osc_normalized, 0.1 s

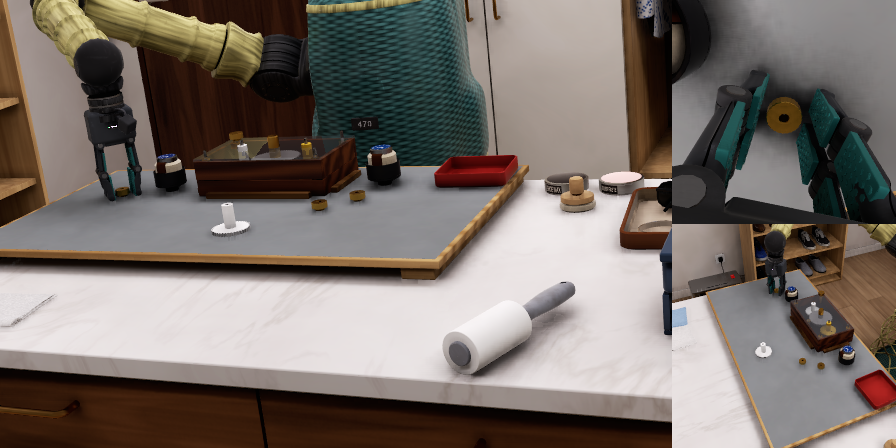R 712 -342 50, 0 0 -100, 59 -81 1, 35. Camera 2530 615 540, -91 -28 -29, -25 96 -13

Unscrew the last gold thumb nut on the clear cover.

[-0.004, -0.001, 0.052, 0.001, 0.001, -0.181, 0.37]
